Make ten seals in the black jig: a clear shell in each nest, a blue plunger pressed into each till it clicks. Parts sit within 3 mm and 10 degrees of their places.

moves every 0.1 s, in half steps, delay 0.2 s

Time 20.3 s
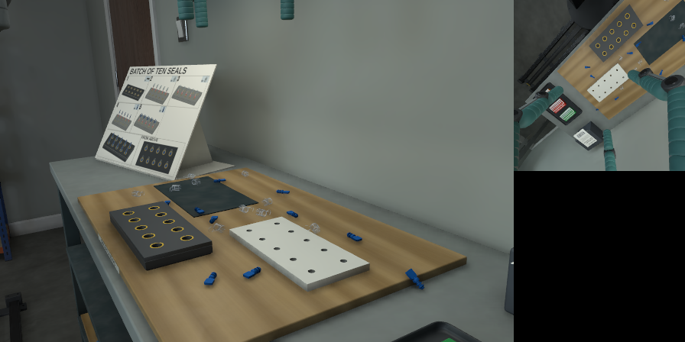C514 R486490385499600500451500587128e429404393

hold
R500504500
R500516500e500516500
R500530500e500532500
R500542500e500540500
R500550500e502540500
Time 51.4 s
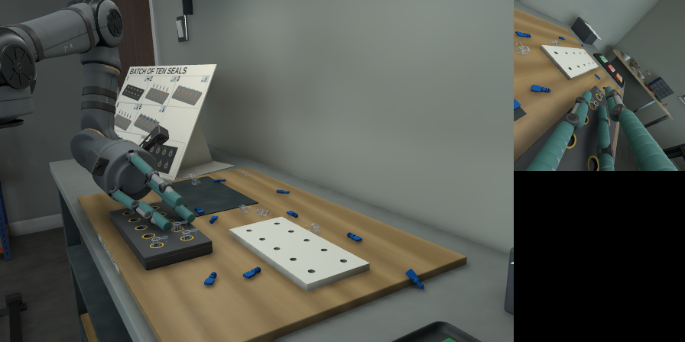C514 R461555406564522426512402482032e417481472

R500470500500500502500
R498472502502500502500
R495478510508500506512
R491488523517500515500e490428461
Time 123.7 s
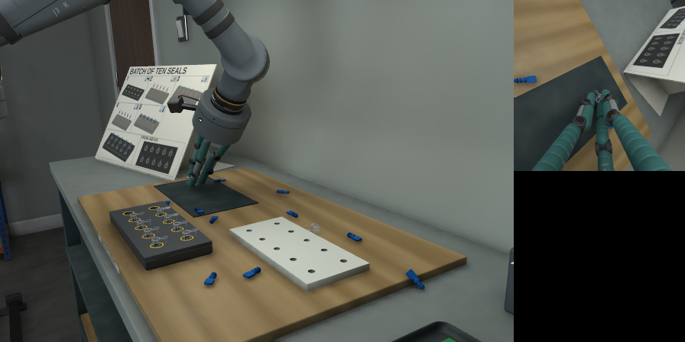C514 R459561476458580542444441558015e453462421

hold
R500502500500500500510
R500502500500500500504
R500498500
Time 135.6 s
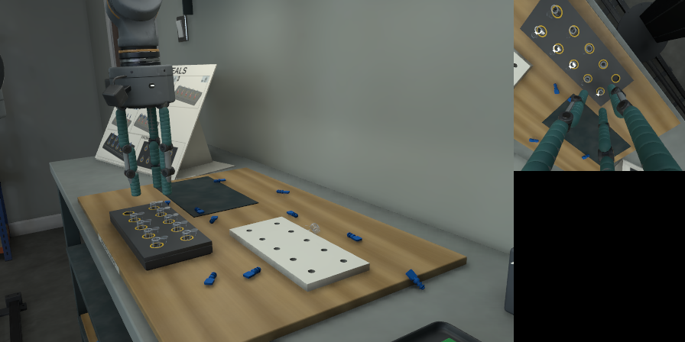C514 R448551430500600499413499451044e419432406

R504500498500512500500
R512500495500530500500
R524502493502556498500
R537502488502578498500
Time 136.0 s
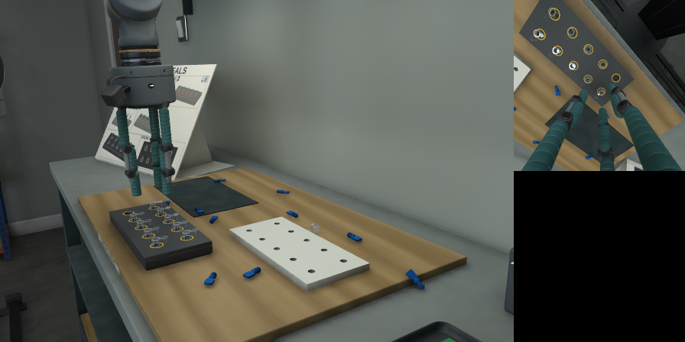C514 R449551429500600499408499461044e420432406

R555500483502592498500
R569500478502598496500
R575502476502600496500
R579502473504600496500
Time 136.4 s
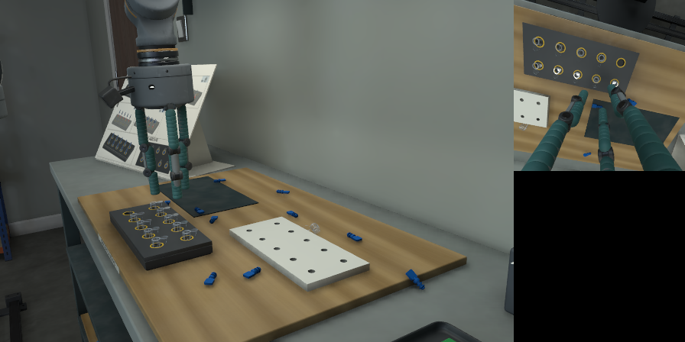C514 R460552426501600500404501526044e426433405

R581500473504600494500
R581500473506600494500
R581500475506598494500
R581502475506600496500
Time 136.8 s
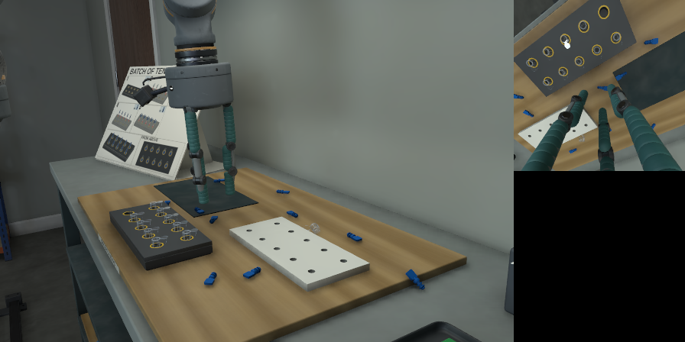C514 R478552420504600501449501586044e435437404

R581502475508600496500
R581500473508600496500
R581500473508600496500
R579500475510598495500
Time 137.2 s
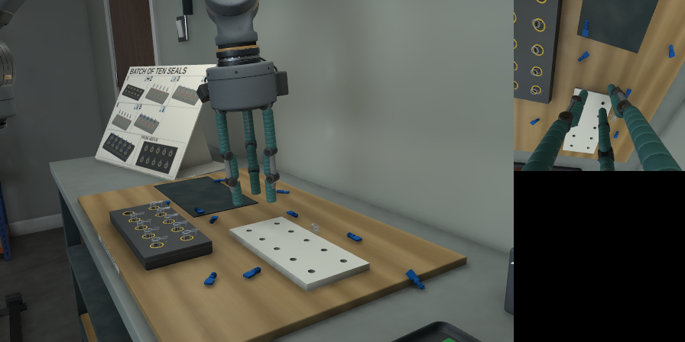C514 R495552415507600502524497597044e445442403

R573502478510598495500
R563502480510596495500
R547502485510588495500
R532506492508572498500e516518495
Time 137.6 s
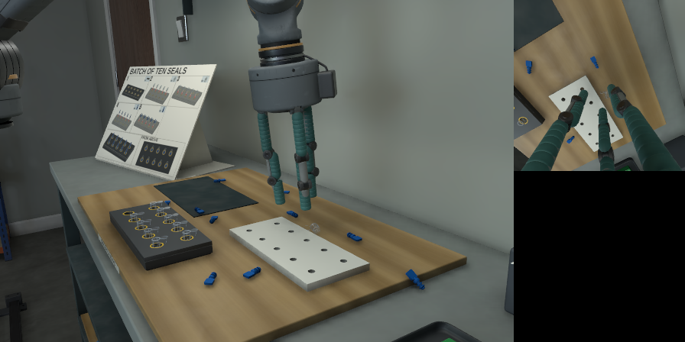C514 R511553410510600502583491554044e453449403

R518516497506546498500
R510524497502522498500
R504526500
R502520502
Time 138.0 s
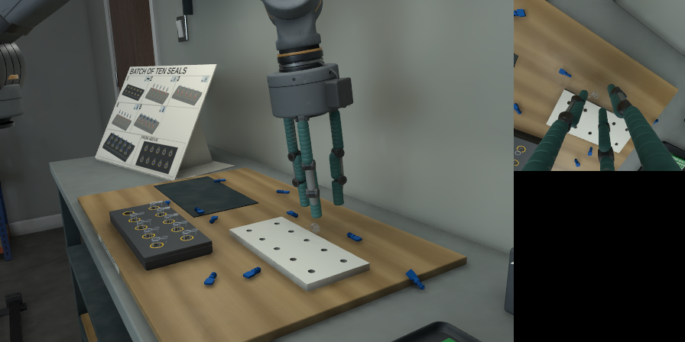C514 R516556408511599502598489519044e456453402

R498512500
hold
hold
hold
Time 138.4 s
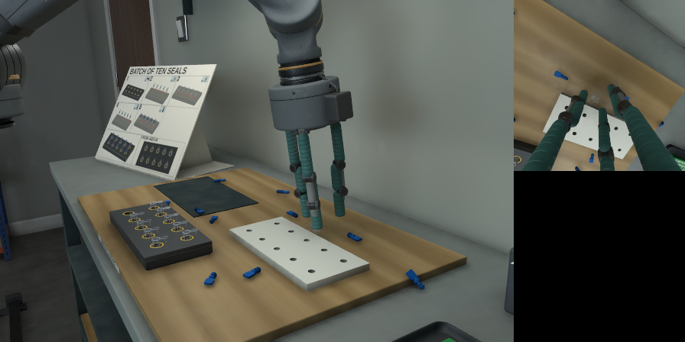C514 R516559408512599502598488519044e457454402

R502500500500500500480
hold
hold
hold
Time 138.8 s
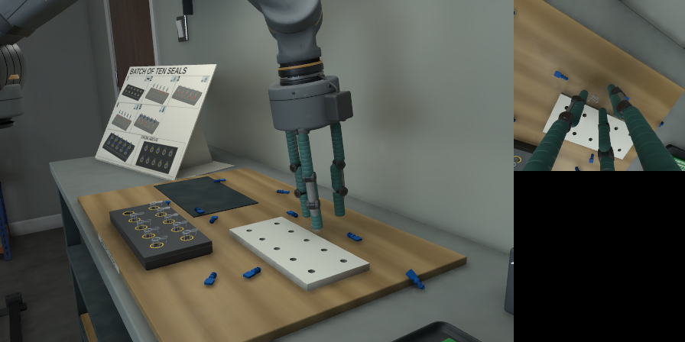C514 R516559409512599502598488519038e457454402

hold
hold
hold
R500504500
R500510500500502502500
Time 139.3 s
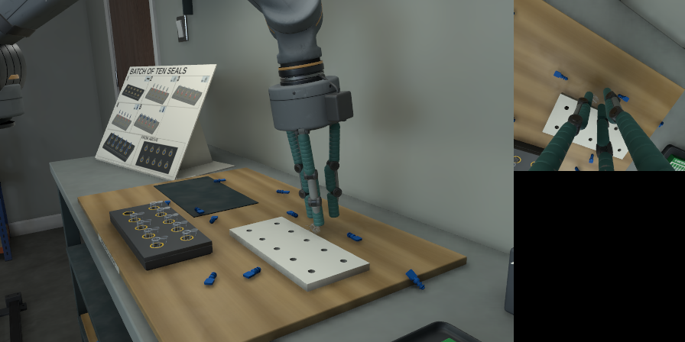C514 R516559409512599502598488519024e457454402

R500512500
R500512500
R500512500
R500510500
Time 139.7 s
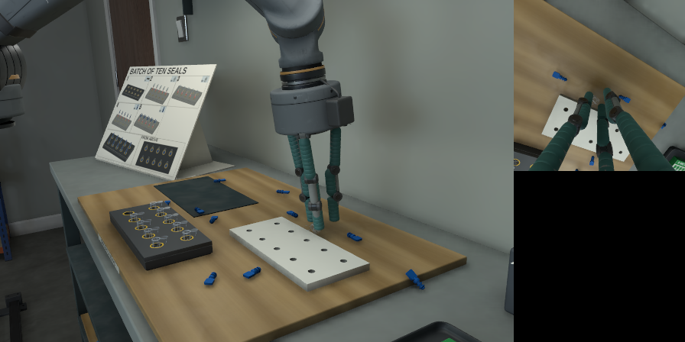C514 R516561409511599502598489518024e459455402

R500508500
R500508500
hold
hold
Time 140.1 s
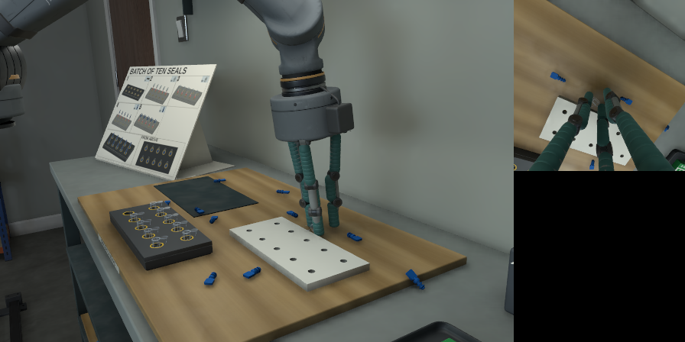C514 R516563409511599502598489518024e459456402

R500500500500500500493
hold
hold
hold
hold
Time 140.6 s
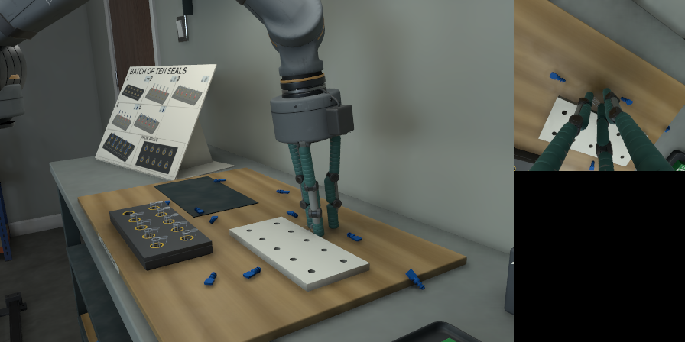C514 R516563409511599502598489518020e459456402

hold
R500486500
R500474500
R500478500500496500500
R502490502500490500500
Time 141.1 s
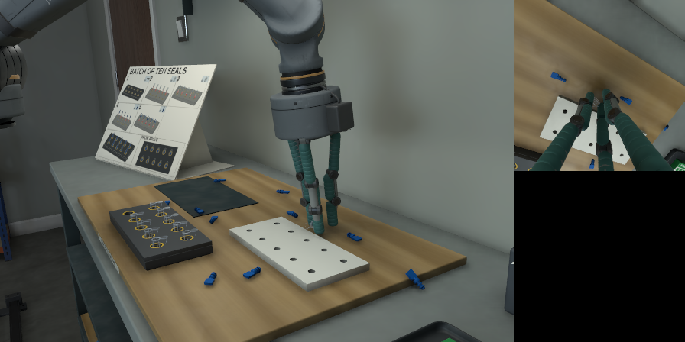C514 R516560409511599502598489518020e458455402

R508496508500472502500
R515500515500454502500
R517502519500444500500
R519502521502444500500
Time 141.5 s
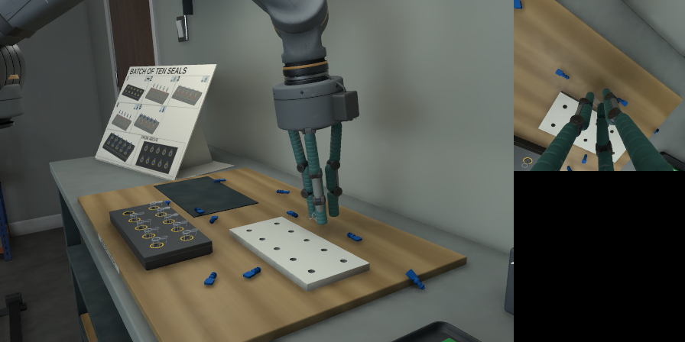C514 R518559410509599504592490537020e459457402

R513504513502460500500
R506510506500478498500
R502512502
R500510500500498500500
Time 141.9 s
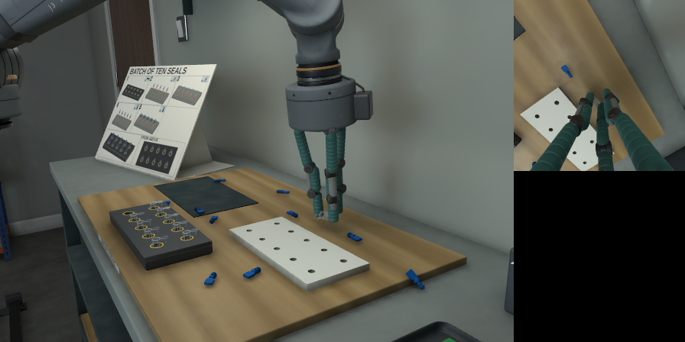C514 R521560413508599507576489564020e462461402

R500506500
hold
hold
hold
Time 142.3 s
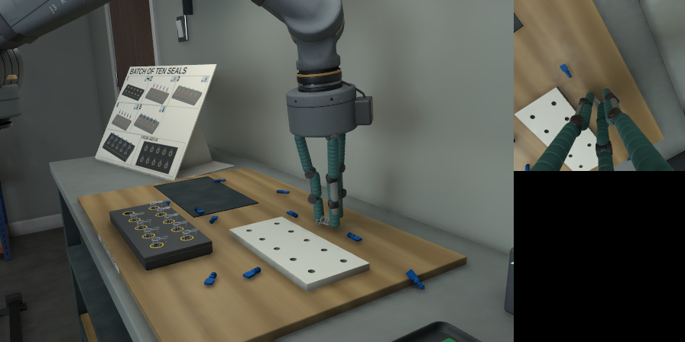C514 R520562413508599507576489564020e462461402

R500502500
R500506498
R500508498
R502506500
R500504500
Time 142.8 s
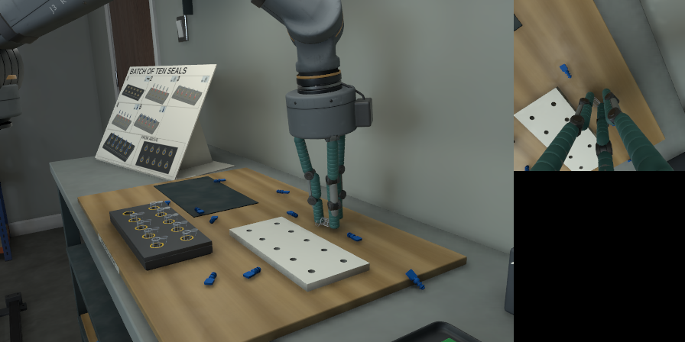C514 R520563413508599507576489564020e463462402

R500502500
hold
hold
R500500500500500500504
hold
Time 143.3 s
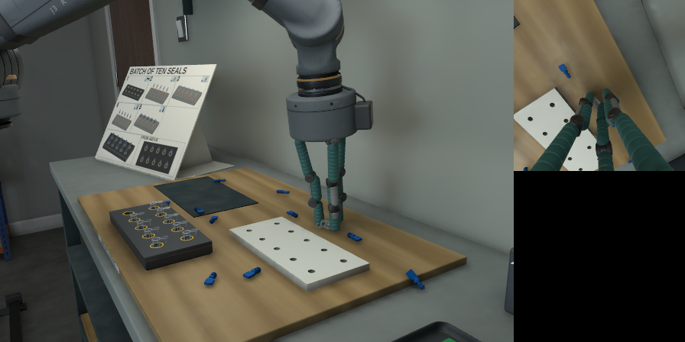C514 R521563413508599507576489564020e463462402

hold
hold
R500498500
R500486500
R500474500500498500500
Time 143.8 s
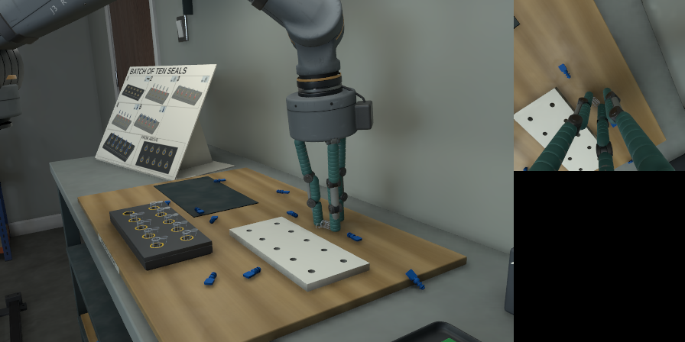C514 R521563413508599507576489564024e463462402

R498478500498488498500
R496488500496474498520
R494494500492448498500
R492496502488426497500
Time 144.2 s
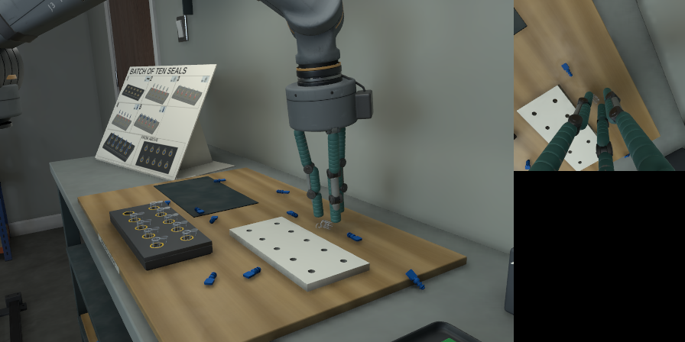C514 R520559413508599507571489569024e461460402

R488496505484412497500
R484494503480406499500
R484494503480406501500
R486494503482406503500
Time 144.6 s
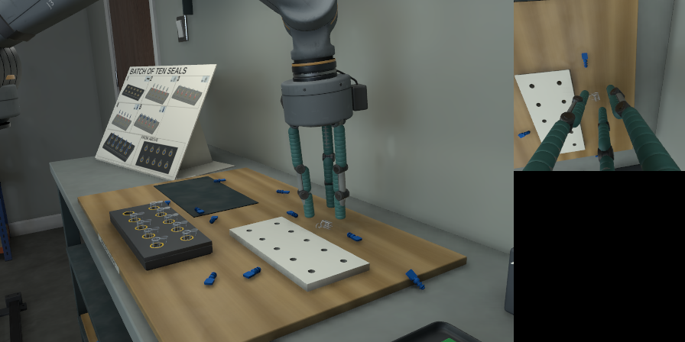C514 R518558414508600502522497598044e460458404

R488496503484412505500
R488498503486422505500
R492502502490444505500
R496506500494466504500
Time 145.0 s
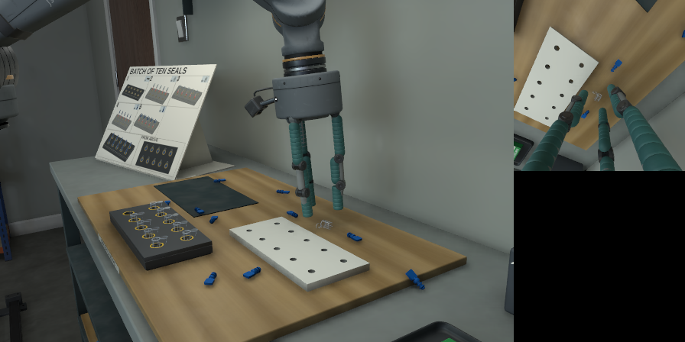C514 R515557414507600494454509589044e458457407

R500510500498486502500
R500510500
R500504500500500500500
R500500500
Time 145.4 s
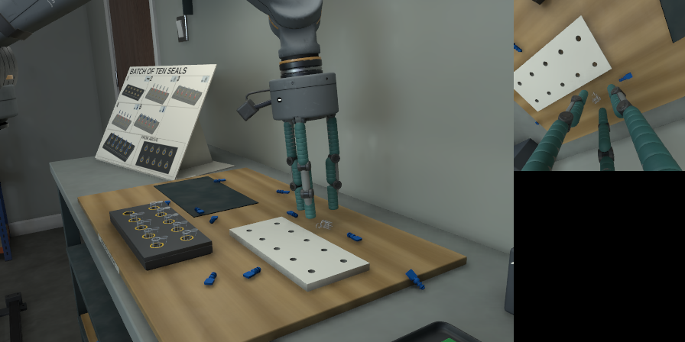C514 R515558414507599492436511576044e458458408

hold
hold
R500502500500500500488
R502508500
R502510500498498502500
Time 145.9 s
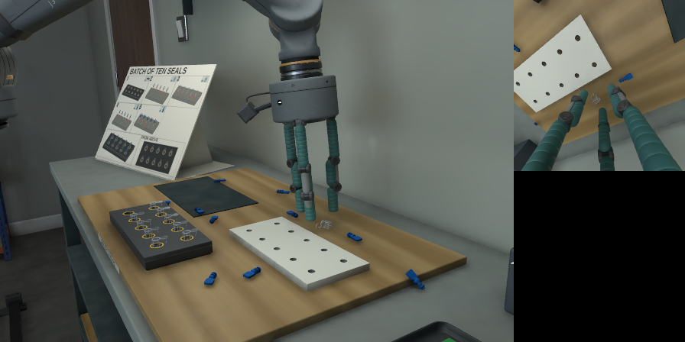C514 R515559414507599492436511576044e458458408

R502510500
R500512502
R498512502
R500510502
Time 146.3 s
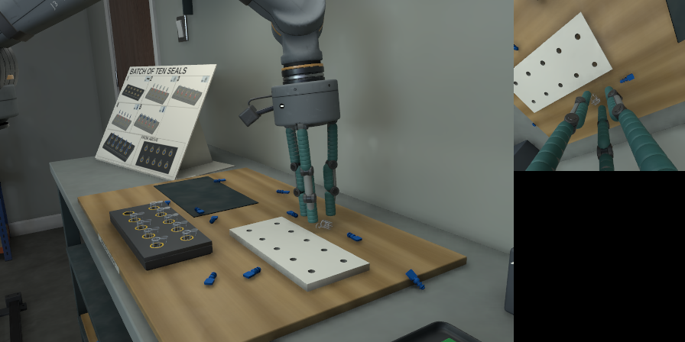C514 R515561414506599491435511575032e460459408

R500508500
R500506500
hold
hold
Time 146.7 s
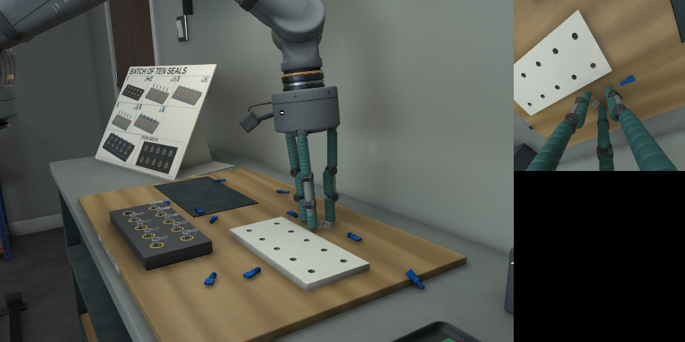C514 R515563414506599491435511575032e460460408

R500502500500500500493
hold
hold
hold
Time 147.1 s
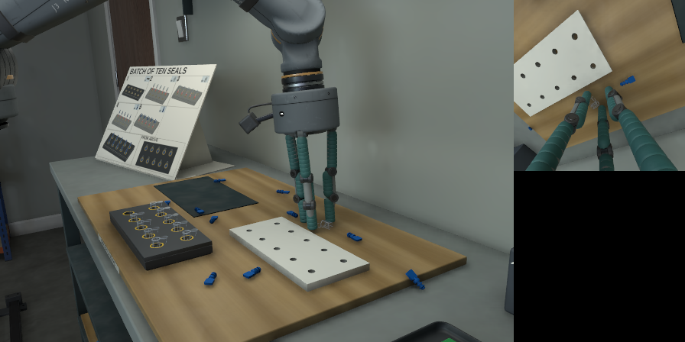C514 R515563415506599491435511575029e460460408

hold
hold
R502486498
R500472498
R500466500
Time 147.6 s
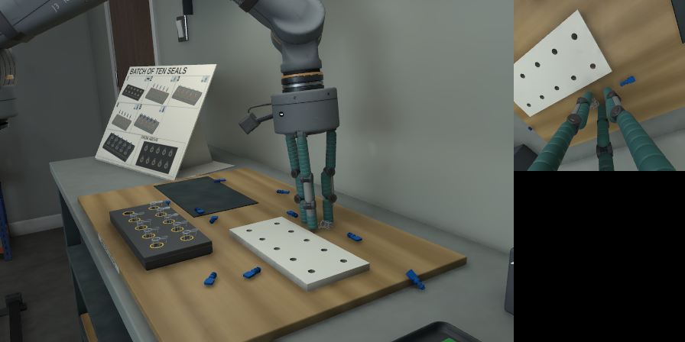C514 R515562414506599491435511575027e460460408

R496466502498496500500
R490466503494480500500
R478470505490460499500
R460480506480436497500
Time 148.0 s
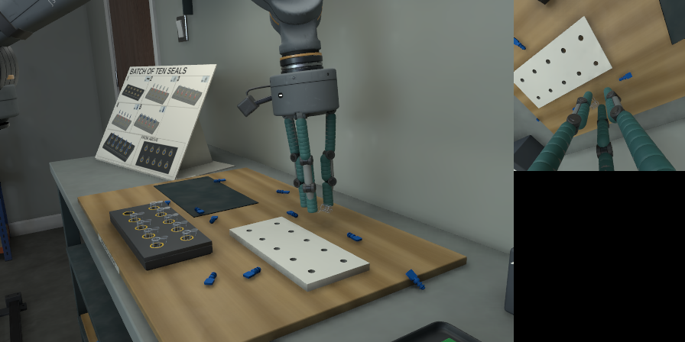C514 R514554415507599490430512570027e457455409

R442490509470418498500e445460519
R425496514460410500500
R411496513452410501500
R403494518446412503500
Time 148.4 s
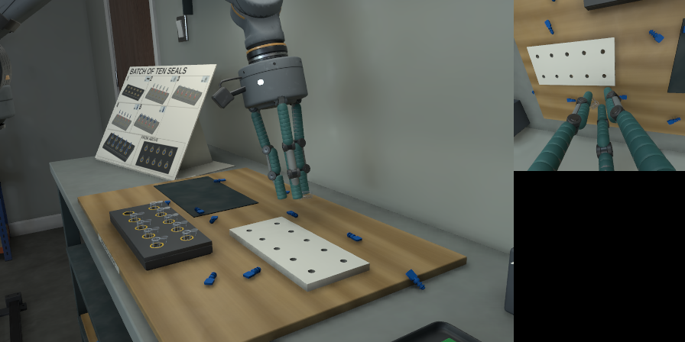C514 R502551416519595477404523517027e445446413

R401494520440414507500
R403496518435420514500
R403498518429424518500
R403498518425430522500
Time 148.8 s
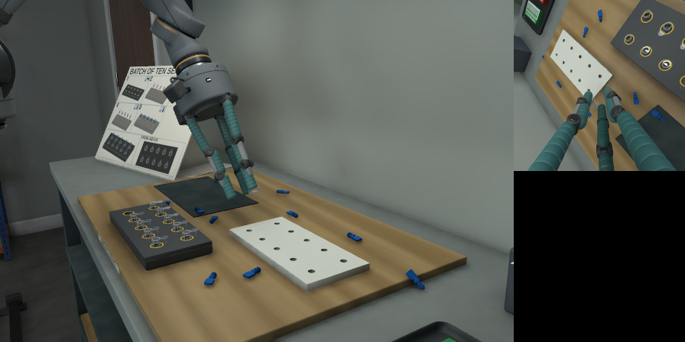C514 R481550420538582457416510446027e430441426

R403498518423434525500
R403498516420440529500
R403498514416446533500
R405498514414452539500
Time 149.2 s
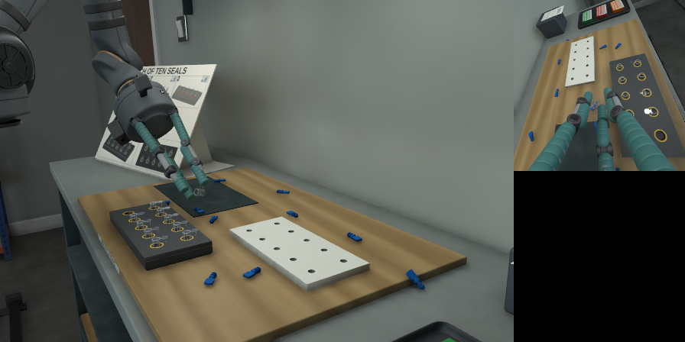C514 R460549423553559440457458420027e417448454

R413496513416458543500
R430498508424466544500
R450500505436474542500e440556566
R470508502456486531500
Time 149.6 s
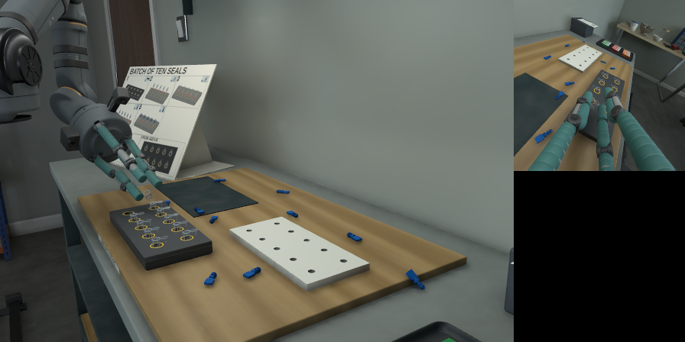C514 R442548426562535430500411455027e397463481

R484516501477494517500
R494518500490498509500
R498516500
R500510500
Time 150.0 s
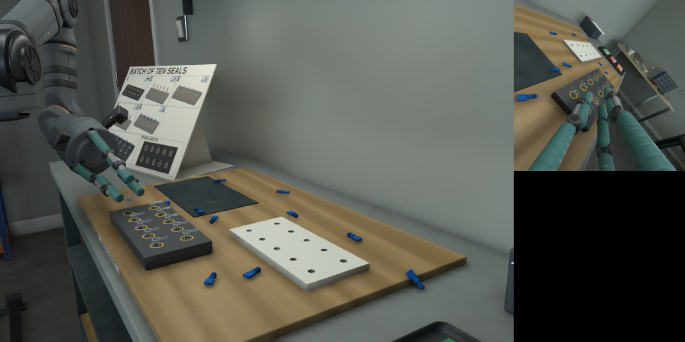C514 R438551426563529428517404477027e391471488

R500504500
hold
hold
hold
R500504500
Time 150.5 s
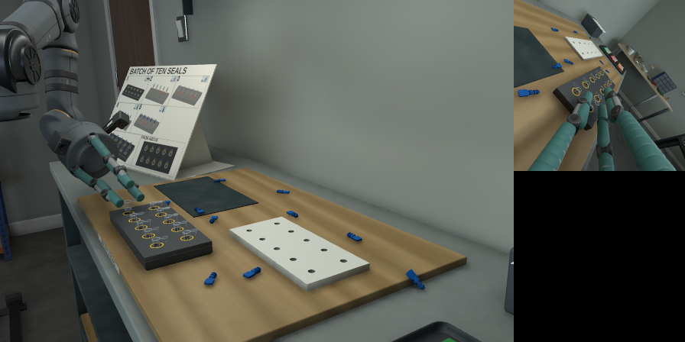C514 R438552426563529428518404477027e391472489

R500506500
R500506500
R500506498
R502504498
R502504498496500498500
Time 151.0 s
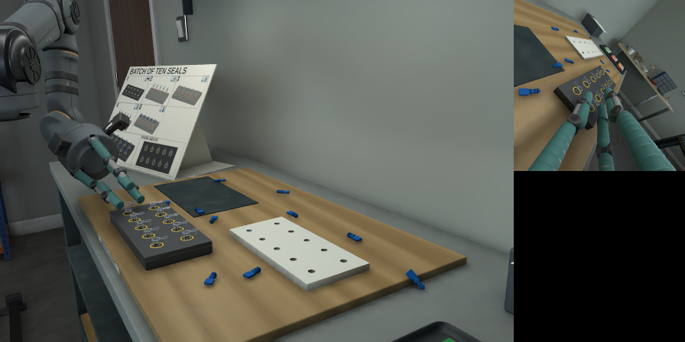C514 R438553426563529428518404477027e391474489

R500506500490500495500
R496506504485500491500
R496504504490500493500
R498502502496500496500
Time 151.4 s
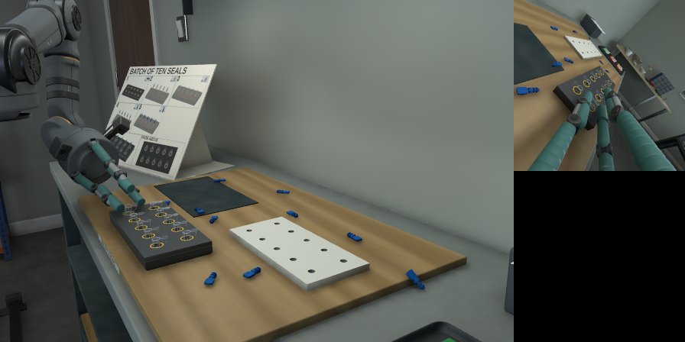C514 R438555426564523426515403482027e390481492

hold
R500500500
R500500500500500500505
hold
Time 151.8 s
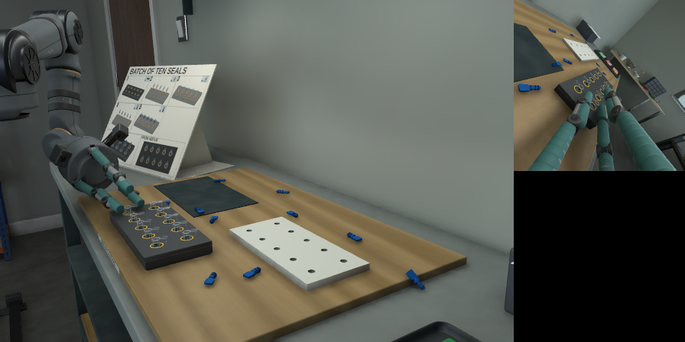C514 R438555426564519426512402485027e390483493

hold
R500490500
R500476500
R502468500502500500500
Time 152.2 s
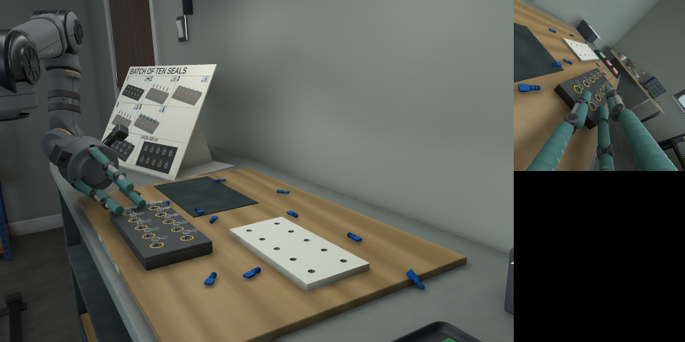C514 R438555426564519426512402485032e390482493

R502470500504502498512
R508476500515506487500
R518486501533510474500
R532494502554516461500
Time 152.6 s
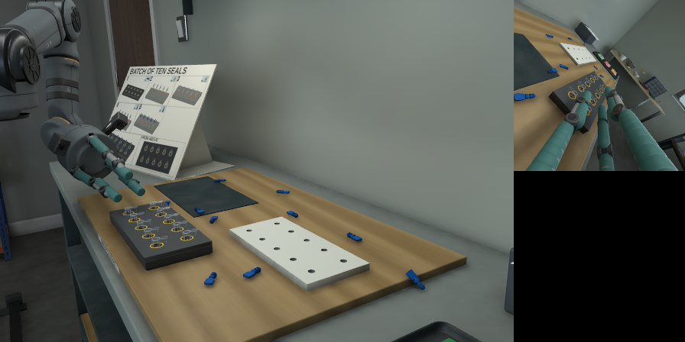C514 R438548427564520426510402482033e392474490

R546498503571524452500
R558500503581534453500
R570502504586540457500
R576500504584544461500
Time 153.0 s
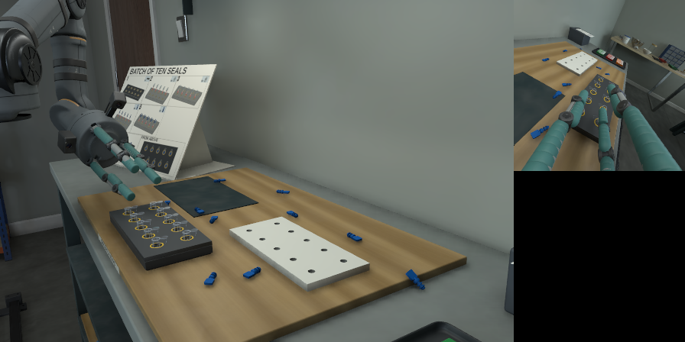C514 R446547427560535429477422442044e404459475

R576500506582548465500
R576500506580556469500
R576500504577562473500
R578502503573568478500
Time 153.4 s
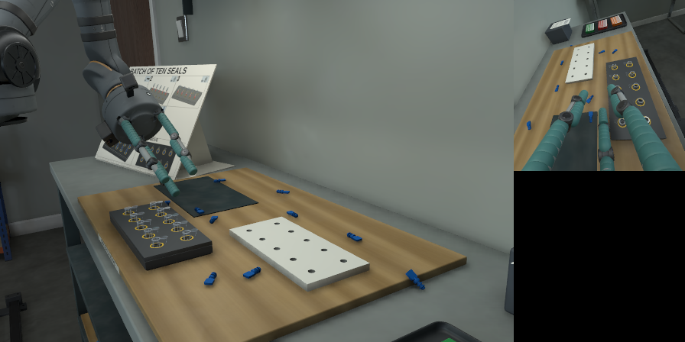C514 R462548428549563440436480426044e420445448

R578502505569574482500
R578502503565578486500
R578504503562580490500e550508427
R576504504556584497500
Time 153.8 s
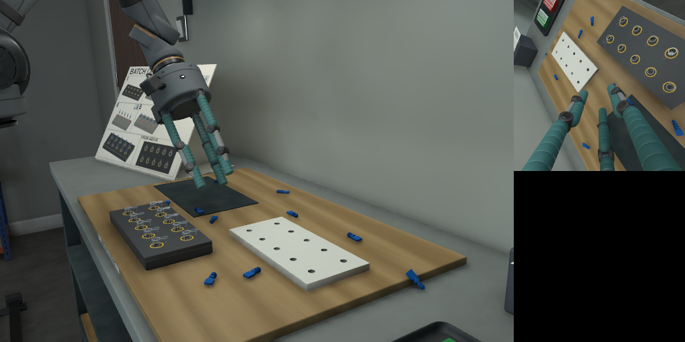C514 R479548429532585458406522473044e431441429

R576504504552588503500
R568506506546590503500
R556508505538590504500
R540512504528578504500
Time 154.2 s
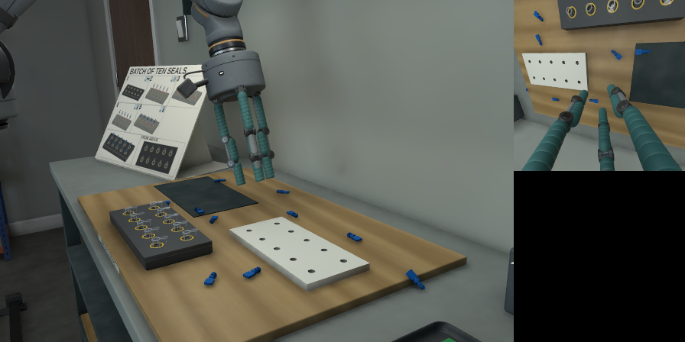C514 R496549430513597481414521546044e444446418

R526522504518562503500
R514532505508538502500
R504538504504514500500
R500534502502502500500
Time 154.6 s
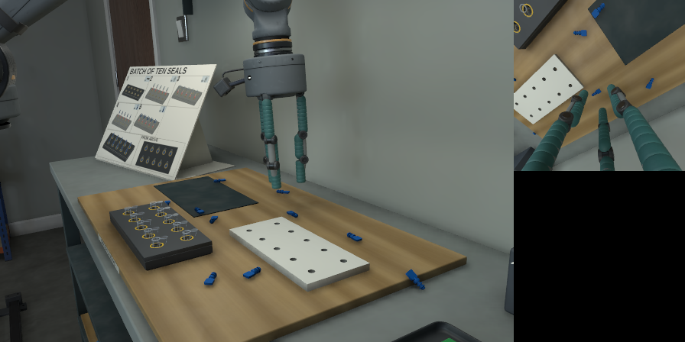C514 R504552430503600494451507587044e453453415

R498528500
R500516500
hold
R500500500
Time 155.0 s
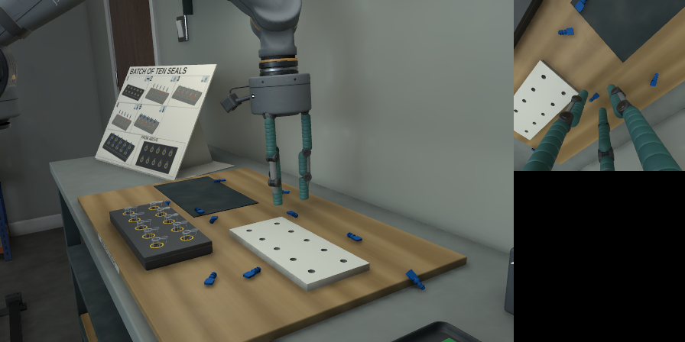C514 R504559431502600495453506588044e455456416

hold
R500502500500500500475
R500504500
R502508500
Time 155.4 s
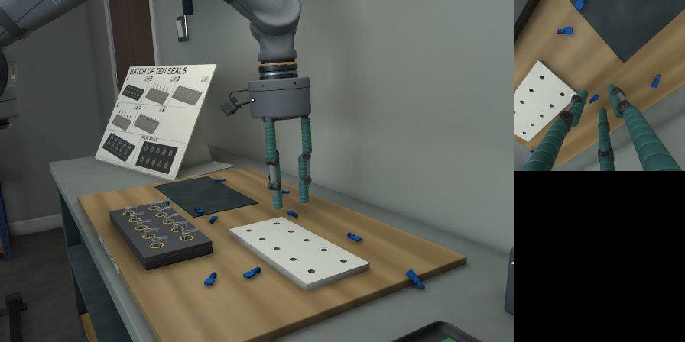C514 R504559431503600495453506588044e455456416

R502510500498500500500
R502510500
R500512500
R500512500
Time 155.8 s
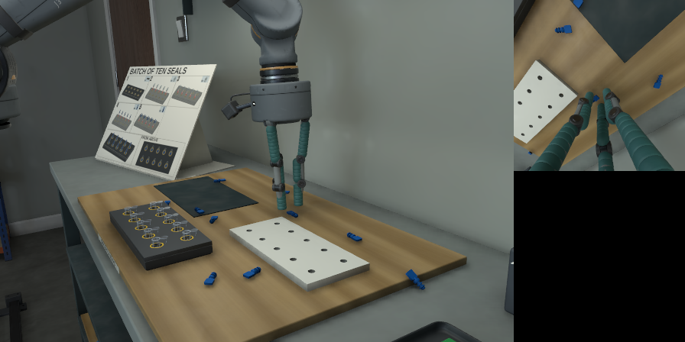C514 R505561431502600494453506588019e456457416

R498510500
R500508500
hold
hold
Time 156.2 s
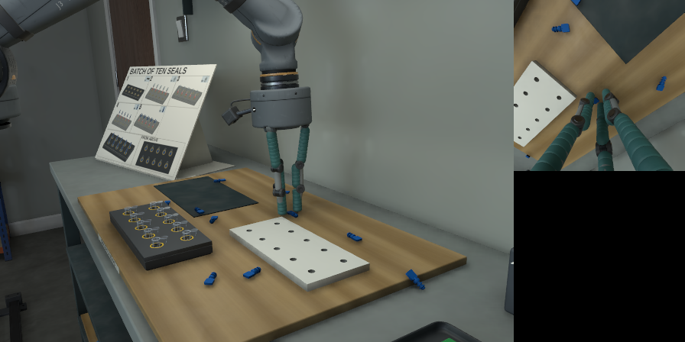C514 R504563431502600494453507588019e456458417

R500500500500500500491
hold
hold
hold
hold
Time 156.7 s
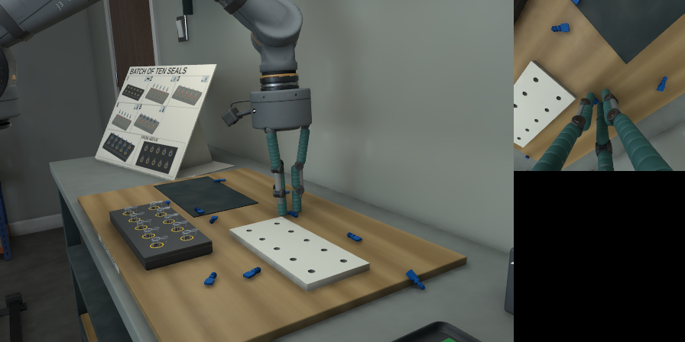C514 R504564431502600494453507588014e456458417

hold
hold
R500500500500500500507
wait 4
R500486500
R500472500
R500466500
